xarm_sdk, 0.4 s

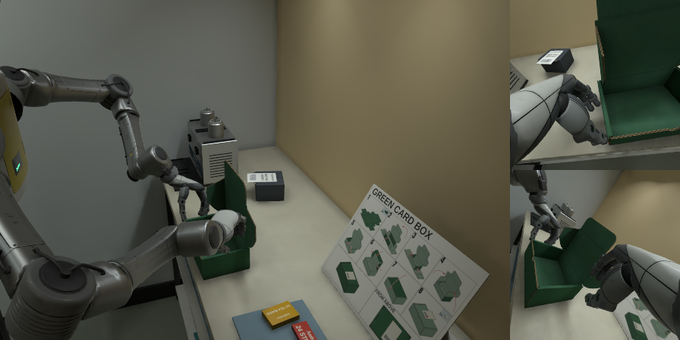R 612 -202 989, 29 35 -89, 55 70 45, 37, tips 14 25 133, 25 77 135, 7 77 135, -11 77 131. L 583 107 896, 2 -42 -91, -97 -23 9, 53, tips 11 -8 136, 25 -78 136, 7 -76 135, -12 -76 132. Base. Camera 377 -1119 1651, 29 85 -43, 95 -32 -1
right.set_servo_cartesian([611.9, -202.0, 988.6, 153.2, 0.6, 141.7])
right.set_gripper_position(300)
right.move_thumb(14.3, 24.5, 133.5)
right.move_index(25.0, 77.2, 135.0)
right.move_middle(6.6, 77.3, 135.0)
right.move_ring(-11.4, 77.2, 131.5)
left.set_servo_cartesian([582.7, 106.5, 895.6, 174.4, -24.0, -74.2])
left.set_gripper_position(431)
left.move_thumb(11.4, -7.7, 135.5)
left.move_index(25.2, -77.5, 135.8)
left.move_middle(6.5, -75.5, 134.9)
left.move_ring(-11.6, -75.8, 131.5)
base.move(0.0, 0.0, 0.0)

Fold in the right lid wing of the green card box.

right.set_servo_cartesian([621.3, -205.3, 993.0, 152.6, -15.4, 135.3])
right.move_thumb(14.5, 24.4, 133.5)
right.move_middle(6.6, 77.2, 135.0)
right.move_ring(-11.4, 76.9, 131.4)
left.set_servo_cartesian([582.4, 106.2, 896.0, 174.9, -24.0, -74.5])
left.set_gripper_position(279)
left.move_thumb(14.7, -24.9, 134.2)
left.move_index(25.1, -75.4, 135.2)
left.move_middle(6.5, -75.7, 135.0)
